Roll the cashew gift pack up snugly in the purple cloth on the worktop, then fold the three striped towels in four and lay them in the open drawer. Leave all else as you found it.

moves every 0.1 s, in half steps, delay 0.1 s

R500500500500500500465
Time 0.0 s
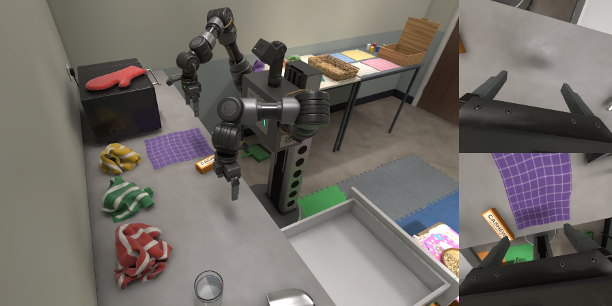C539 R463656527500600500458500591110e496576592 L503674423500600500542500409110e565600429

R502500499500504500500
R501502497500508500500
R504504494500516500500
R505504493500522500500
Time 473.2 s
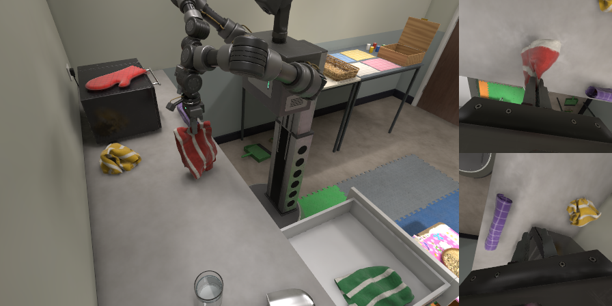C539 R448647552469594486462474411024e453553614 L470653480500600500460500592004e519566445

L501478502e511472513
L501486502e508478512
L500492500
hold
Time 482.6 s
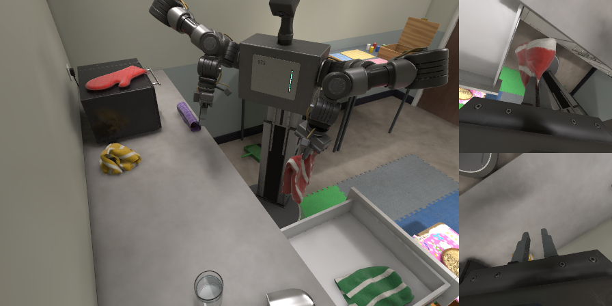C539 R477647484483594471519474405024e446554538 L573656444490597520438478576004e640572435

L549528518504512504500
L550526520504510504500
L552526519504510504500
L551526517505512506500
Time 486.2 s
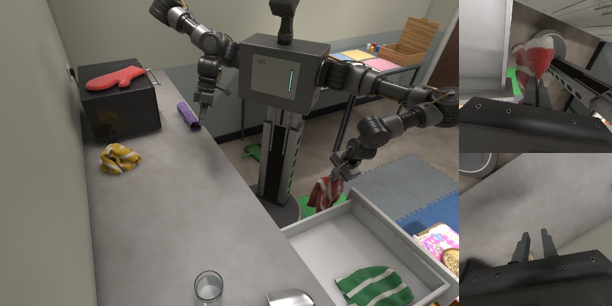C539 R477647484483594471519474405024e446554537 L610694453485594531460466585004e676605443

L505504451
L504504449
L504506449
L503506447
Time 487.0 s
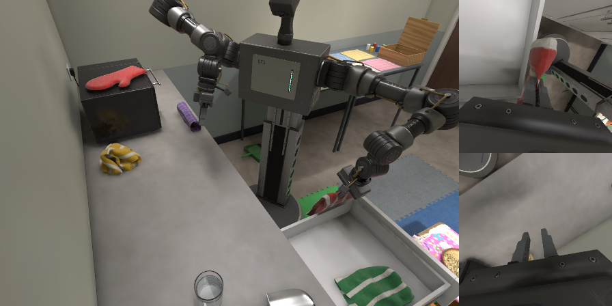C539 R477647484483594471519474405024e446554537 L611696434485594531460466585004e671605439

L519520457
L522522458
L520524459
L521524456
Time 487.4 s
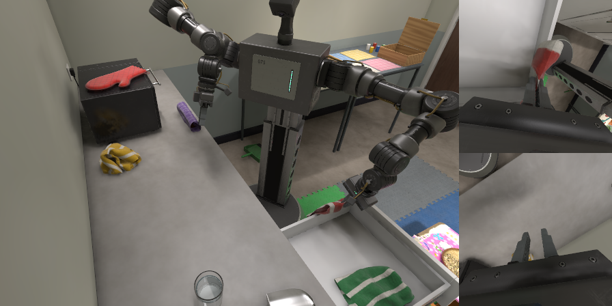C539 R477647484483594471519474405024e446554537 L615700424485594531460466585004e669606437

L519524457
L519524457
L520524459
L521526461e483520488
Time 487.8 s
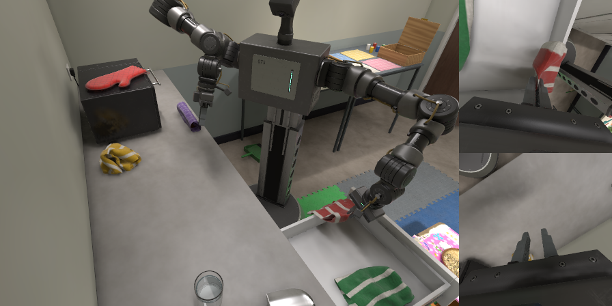C539 R477647484483594471519474405024e446554537 L619705417485594531460466585004e665608435

L519528462e481528489
L519530462
L519530462
L519530462
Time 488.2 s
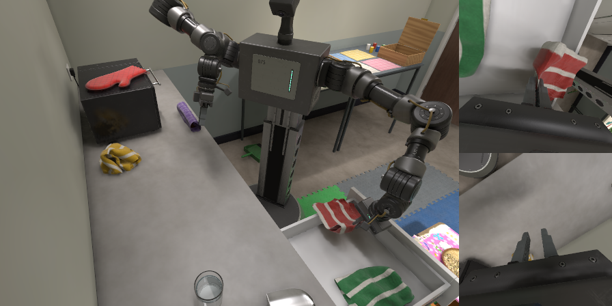C539 R477647484483594471519474405024e446553537 L623711408485594531460466585004e661612433

L517530463
L517530463
L516532461
L517532463e456540484
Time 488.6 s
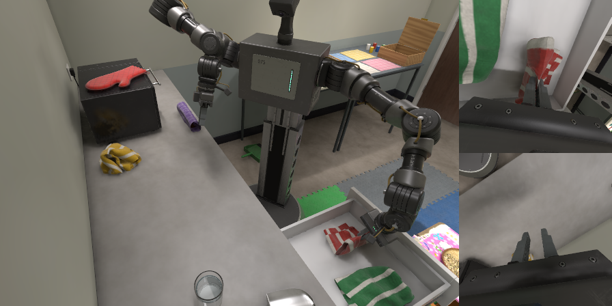C539 R477647484483594471519474405024e446553537 L627717400485594531460466585004e654616430

L518536464
L517536467
L516536465500500500500
L517538467
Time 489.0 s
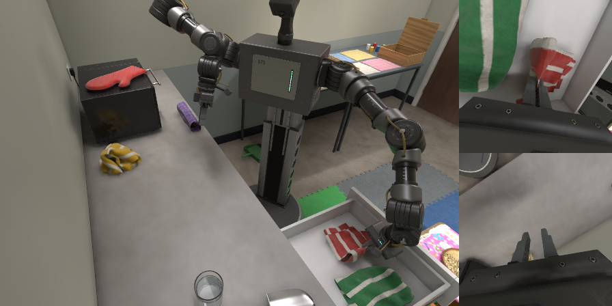C539 R477647484483594471519474405024e446554537 L630724394485594531460466585004e644624427

L516538465
L514532469
L510526475
L507520483
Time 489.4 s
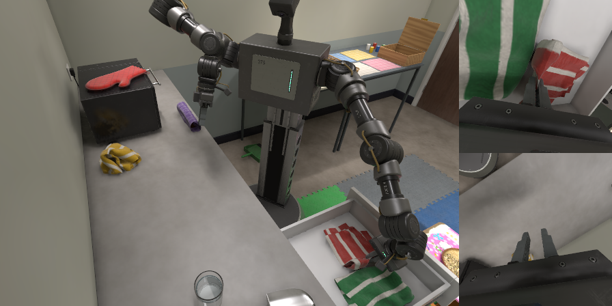C539 R477647484483594471519474405024e446554537 L633731387485594532460465585004e629638427

L504516489498500501500e494530510
Le496518506
hold
hold
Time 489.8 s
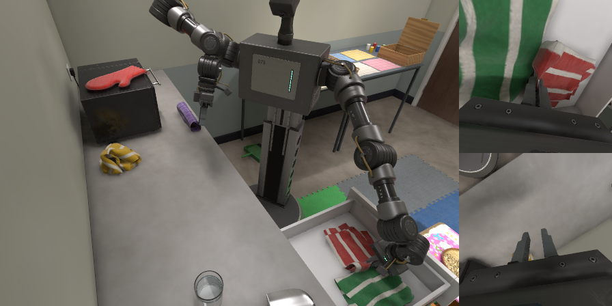C539 R477647484483594471519474405024e446553537 L633734385485594531460465585004e627644429

hold
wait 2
L503500501
L508502503e510490497
L513504505e511494499
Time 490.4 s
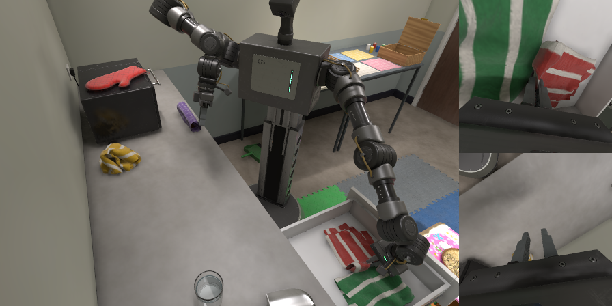C539 R477647484483594471519474405024e446554537 L634734385485594531460465585004e627645429

L518504505e510500502
L519504506e506508504
L519502506e506508504
L516502505
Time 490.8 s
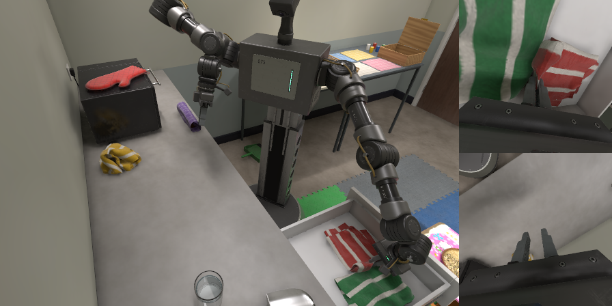C539 R477647484483594471519474405024e446553537 L637735386485594531460465585004e629644429

L511502504
L506502504
hold
hold
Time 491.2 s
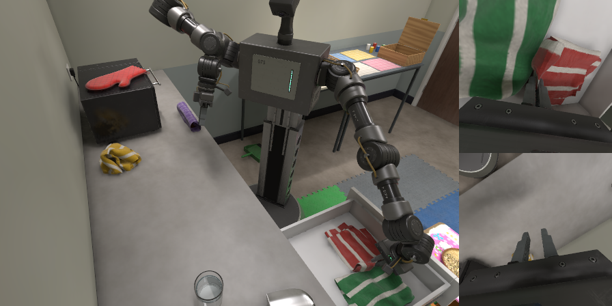C539 R477647484483594471519474405024e446553537 L639735386485594531460466585004e630645430

hold
L500500500499500498531
hold
hold
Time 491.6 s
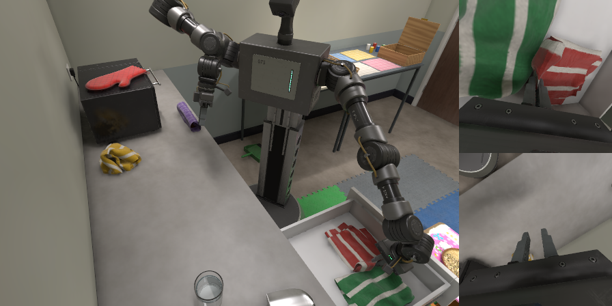C539 R477647484483594471519474405024e446553537 L639735387485594530460466585005e630645430

hold
hold
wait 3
L499496498
L502492495
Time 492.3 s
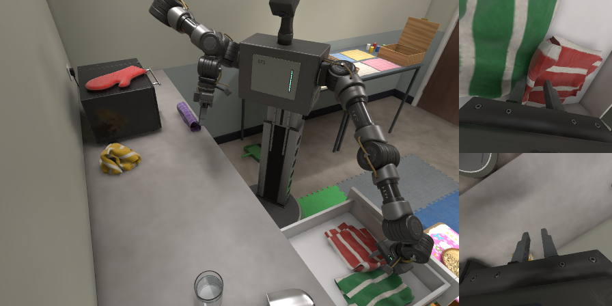C539 R477647484483594471519474405024e446553537 L639735387485594531460466585035e630645430

L504486489497500499500
L505480487496500500500e507476492
L507472483495500498500
L511464481494500496500
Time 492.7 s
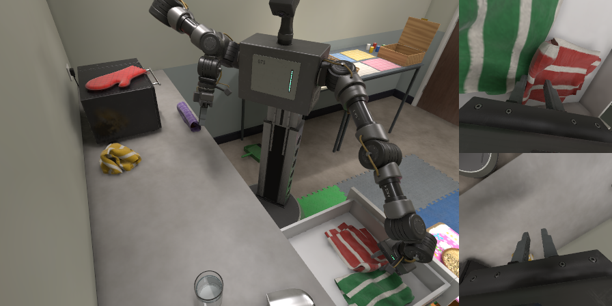C539 R477647484483594471519474405024e446554537 L640732384486595529460468586035e631643429

L510460484494500496500
L509456487493500495500
L503456492493500495500
L498454496494500496500
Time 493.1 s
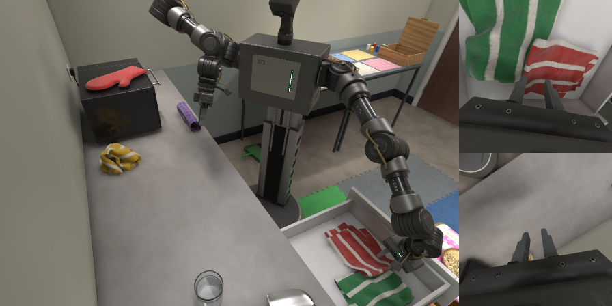C539 R477647484483594471519474405024e446554537 L642724381489596524459473587035e633635427

L493456504494500496500
L487458511494500496500
L485458514495500498500
L483458515495500498500
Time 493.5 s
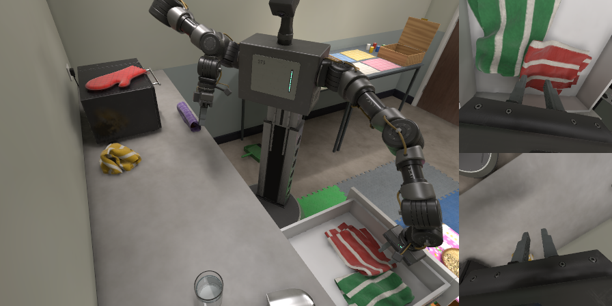C539 R477647484483594471519474405024e446554537 L640716382491598519458479588035e641623426

L482458513494500496500
L480460514494500496500
L480460514494500496500
L480460514495500498500
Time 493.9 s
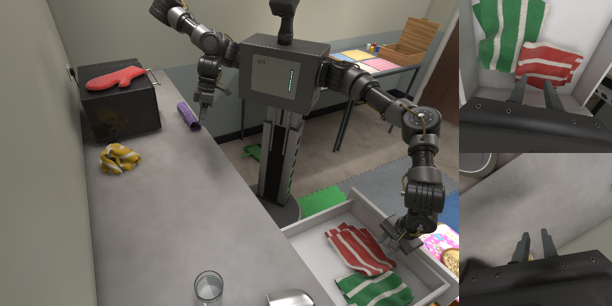C539 R477647484483594471519474405024e446554537 L636708384493599515457484589035e652614429

L483460515495500498500
L483460515495500498500
L483464515494500496500
L484468512
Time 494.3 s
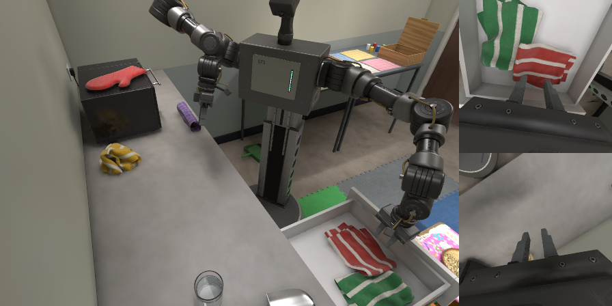C539 R477647484483594471519474405024e446554537 L633700387495599511457488590035e659609432

L488474508497500499500
L492480506497500499500
L495488503
hold
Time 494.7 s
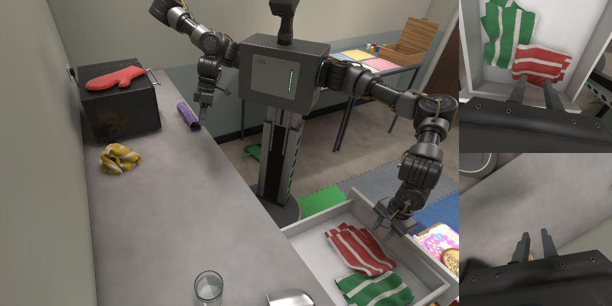C539 R477647484483594471519474405024e446554537 L631695389496600508457491590035e662606433

hold
L498500501
hold
L499498503500500500505
L496494504500496500500
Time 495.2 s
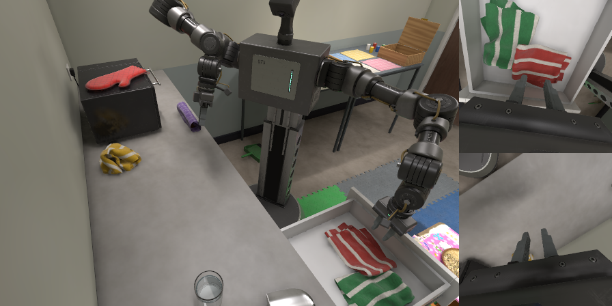C539 R477647484483594471519474405024e446554537 L630695389496600508457491590035e662606434

L489486505503490501500e497488499
L482476509506482504500e497480499
L477468512507478505500e496478500
L470462515509472505500e499472503
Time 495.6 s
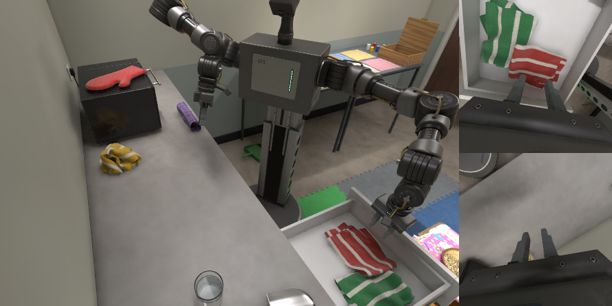C539 R477647484483594471519474405024e446553537 L628691390494599510450488586040e661604434

L464454518510466506500e496472502
L462448519511464508500e500468504
L463450520511464508500e505476506
L462450519511464508500e503476505
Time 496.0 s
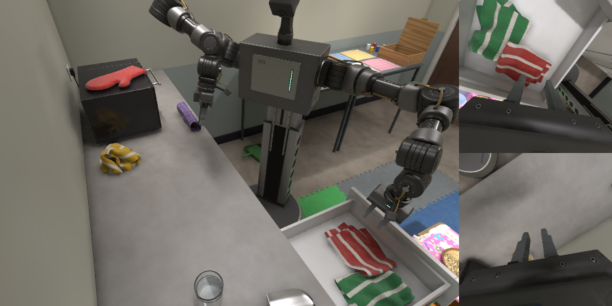C539 R477647484483594471519474405024e446553537 L621682394486598514433480571040e661598434

L462450519512462507500e504474507
L461450517511462508500e506476508
L461450517511464508500
L462450519512464507500
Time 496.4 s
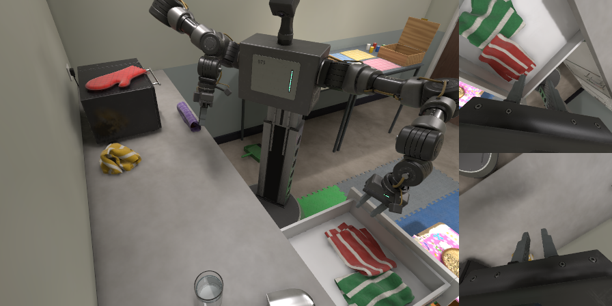C539 R477647484483594471519474405024e446554537 L613672397477596517418472550040e663594436

L463454520514464506500e506482508
L467466519519466506500e500484504
L474476520522470505500
L477484520525472506500
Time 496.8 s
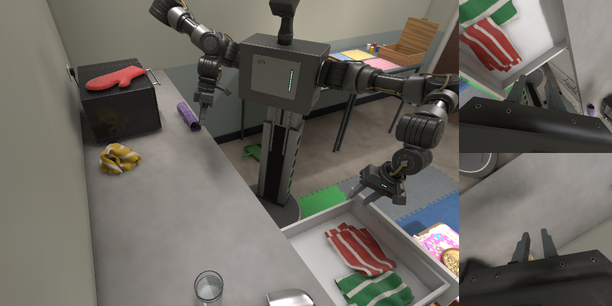C539 R477647484483594471519474405024e446554537 L607664401469593521410464525040e664591437

L478486520527472505500
L479486521528472506500e497496499
L479486521528474506500
L479486521528474506500
